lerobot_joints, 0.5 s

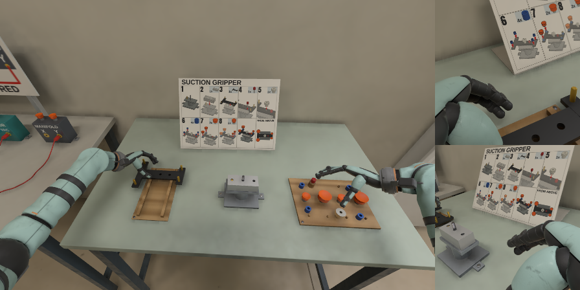R joints 16 38 10 91 120 -100 32, 443 -291 158, -26 72 -65, 94 34 0, 81, tips 13 -10 103, 18 89 104, 3 90 105. L joints 30 41 -19 70 91 -56 23, 571 276 58, -1 -58 -82, -100 1 0, 58, tips 13 -4 105, 18 -74 106, 3 -74 105. Torso joints 341. Base. Camera 98 5 628, 73 4 -68, 6 -100 0
{"right_j1.pos": 15.9, "right_j2.pos": 37.6, "right_j3.pos": 10.5, "right_j4.pos": 90.6, "right_j5.pos": 120.2, "right_j6.pos": -100.2, "right_j7.pos": 31.8, "right_grip.pos": 100, "right_thumb_x.pos": 12.7, "right_thumb_y.pos": -10.4, "right_thumb_z.pos": 103.3, "right_index_x.pos": 17.8, "right_index_y.pos": 89.1, "right_index_z.pos": 104.2, "right_middle_x.pos": 3.4, "right_middle_y.pos": 89.7, "right_middle_z.pos": 105.2, "left_j1.pos": 30.3, "left_j2.pos": 40.8, "left_j3.pos": -19.3, "left_j4.pos": 69.8, "left_j5.pos": 90.9, "left_j6.pos": -55.6, "left_j7.pos": 23.1, "left_grip.pos": 72, "left_thumb_x.pos": 12.6, "left_thumb_y.pos": -4.0, "left_thumb_z.pos": 104.6, "left_index_x.pos": 17.8, "left_index_y.pos": -74.5, "left_index_z.pos": 105.5, "left_middle_x.pos": 3.4, "left_middle_y.pos": -74.4, "left_middle_z.pos": 105.5, "t1.pos": 341.3, "forward.pos": 0.0, "left.pos": 0.0, "turn_left.pos": 0.0}

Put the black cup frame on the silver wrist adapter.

{"right_j1.pos": 15.8, "right_j2.pos": 37.6, "right_j3.pos": 10.4, "right_j4.pos": 90.6, "right_j5.pos": 120.2, "right_j6.pos": -100.2, "right_j7.pos": 31.8, "right_grip.pos": 100, "right_thumb_x.pos": 12.6, "right_thumb_y.pos": -10.3, "right_thumb_z.pos": 103.3, "right_index_x.pos": 17.8, "right_index_y.pos": 89.0, "right_index_z.pos": 104.3, "right_middle_x.pos": 3.4, "right_middle_y.pos": 89.6, "right_middle_z.pos": 105.3, "left_j1.pos": 30.0, "left_j2.pos": 37.3, "left_j3.pos": -20.3, "left_j4.pos": 66.4, "left_j5.pos": 88.5, "left_j6.pos": -52.4, "left_j7.pos": 19.8, "left_grip.pos": 72, "left_thumb_x.pos": 12.6, "left_thumb_y.pos": -3.8, "left_thumb_z.pos": 104.6, "left_index_x.pos": 17.8, "left_index_y.pos": -74.6, "left_index_z.pos": 105.5, "left_middle_x.pos": 3.4, "left_middle_y.pos": -74.6, "left_middle_z.pos": 105.5, "t1.pos": 341.2, "forward.pos": 0.1, "left.pos": -0.1, "turn_left.pos": 0.0}
